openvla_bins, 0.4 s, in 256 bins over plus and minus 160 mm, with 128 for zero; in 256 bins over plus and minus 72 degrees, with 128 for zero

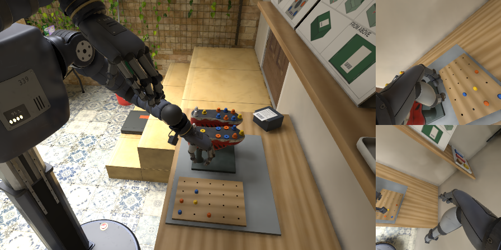R -106 -72 469, 0 79 61, 89 28 -35, 96, tips 15 -12 123, 21 106 124, 4 106 125, -13 107 122, -28 104 102. L 48 136 909, 0 79 61, -99 -6 8, 25, tips 15 -27 125, 24 -67 125, 7 -66 125, -10 -40 66, -21 -39 59. Base. Camera 843, 0 -79 -61

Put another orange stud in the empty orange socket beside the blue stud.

128 128 128 128 128 128 255 128 128 128 128 128 128 128 128 128 128 128 128 128 128 128 86 191 124 128 130 129 66 128 128 128 128 128 128 128 128 128 128 128 128 128 128 128 128 128 128
